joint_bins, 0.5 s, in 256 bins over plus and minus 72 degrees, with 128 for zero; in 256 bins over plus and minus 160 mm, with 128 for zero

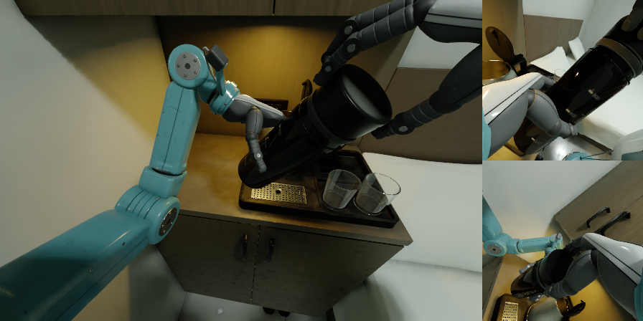R joints 119 62 -65 132 -78 47 -164, 379 -82 355, 37 44 -82, 30 77 56, 74, tips 15 3 124, 22 92 125, 4 92 125. L joints 66 -2 -15 94 78 -112 41, 428 -17 224, -66 -43 -62, -65 74 17, 70, tips 9 -6 124, 21 -90 126, 4 -91 125. Torso joints 279. Camera 164 13 430, 77 12 -63, 16 -99 0

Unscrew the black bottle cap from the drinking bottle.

139 126 123 139 96 142 195 255 128 120 128 127 137 128 128 137 128 122 130 129 140 122 134 132 148 128 128 128 128 128 128 128 128 128 128
